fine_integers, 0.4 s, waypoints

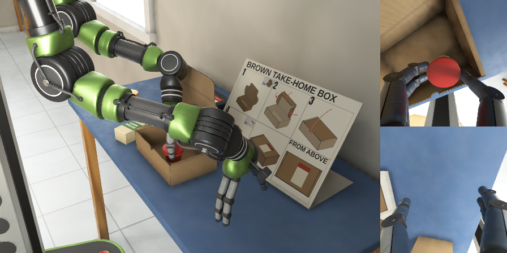R 502 -440 918, 12 -4 -99, -88 -47 -9, 126, tips 0 -75 146, 12 74 147, -12 74 147. L 403 -136 899, 0 2 -100, -33 -95 -2, 55, tips 0 37 145, 12 -35 146, -12 -35 146. Base. Camera 196 -1121 1528, 22 84 -49, 97 -26 -1
50180,-44020,91845,-26599,16066,-1833,12610,0,-7485,14559,1151,7363,14674,-1151,7363,14674,40317,-13646,89911,-30822,5158,-17,5507,0,3706,14517,1151,-3522,14647,-1152,-3500,14623,0,0,0

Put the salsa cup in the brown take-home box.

50167,-44015,91851,-26597,16065,-1825,12610,0,-7483,14560,1152,7360,14675,-1151,7360,14675,40345,-13622,87250,-30805,5185,-9,4037,0,2521,14353,1152,-2463,14456,-1151,-2490,14439,12,-1,0
